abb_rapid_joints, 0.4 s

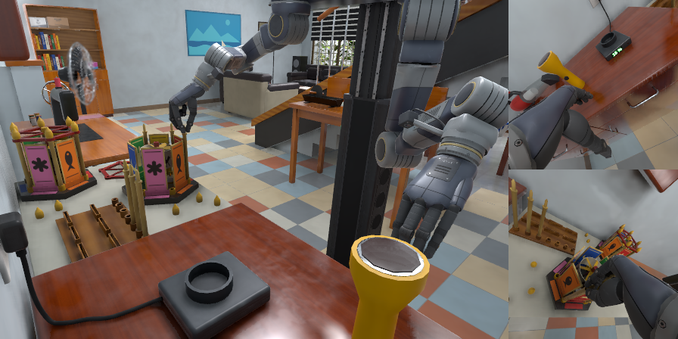R joints 90 68 -105 125 29 -71 64, 408 -316 946, 4 -1 -100, 94 -34 4, 0, tips 15 37 125, 24 51 126, 7 52 125, -10 40 62, -21 40 56. L joints 28 1 22 117 27 -92 -43, 350 379 894, 0 0 -100, -100 0 0, 96, tips 15 12 123, 21 -106 124, 4 -106 125, -13 -107 122, -28 -104 102. Torso joints 622. Base. Camera 829 547 1181, -59 -72 -37, -78 63 1
T_ROB_R: MoveAbsJ [89.6,67.8,-105.2,125.1,29.1,-71.0,63.6], vmax, fine, tool0;
T_ROB_R: g_MoveTo 0.0;
T_ROB_R: Set_thumb [14.9,37.5,124.7];
T_ROB_R: Set_index [23.9,51.0,125.7];
T_ROB_R: Set_middle [6.5,51.6,125.4];
T_ROB_R: Set_ring [-9.5,40.2,62.4];
T_ROB_R: Set_little [-21.3,39.5,56.3];
T_ROB_L: MoveAbsJ [28.1,1.2,21.9,116.9,27.0,-92.1,-42.7], vmax, fine, tool0;
T_ROB_L: g_MoveTo 96.0;
T_ROB_L: Set_thumb [15.1,12.0,123.1];
T_ROB_L: Set_index [21.1,-105.7,124.2];
T_ROB_L: Set_middle [4.0,-106.2,125.3];
T_ROB_L: Set_ring [-12.5,-106.9,121.5];
T_ROB_L: Set_little [-28.1,-104.4,102.2];
Set_torso [622.4];
Set_base [0.0,0.0,0.0];

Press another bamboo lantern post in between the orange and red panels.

T_ROB_R: MoveAbsJ [89.9,67.4,-106.0,124.9,28.3,-70.6,63.7], vmax, fine, tool0;
T_ROB_R: Set_thumb [15.8,41.6,123.1];
T_ROB_R: Set_index [23.1,48.3,124.8];
T_ROB_R: Set_middle [6.3,49.2,124.3];
T_ROB_R: Set_ring [-9.6,40.2,62.6];
T_ROB_R: Set_little [-20.7,39.5,57.1];
Set_base [0.0,-0.2,0.0];
